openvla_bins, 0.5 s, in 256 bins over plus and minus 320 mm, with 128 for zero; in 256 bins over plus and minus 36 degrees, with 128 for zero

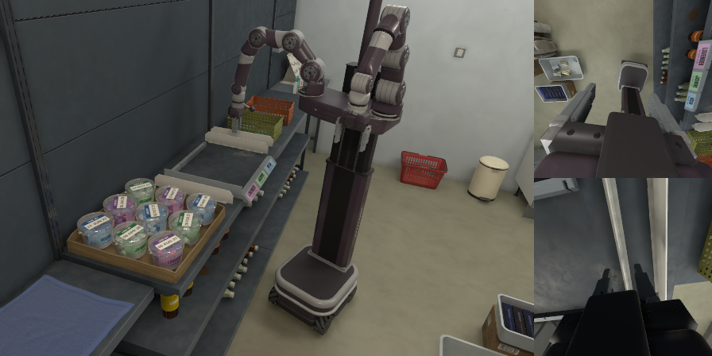R -163 -261 2082, -8 87 48, 27 -44 85, 40. L 305 -128 1440, -8 87 49, -79 -35 50, 94. Base. Camera 905, 9 -87 -49

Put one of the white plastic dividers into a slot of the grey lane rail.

128 134 131 128 131 129 95 128 128 128 128 128 128 255 128 128 128
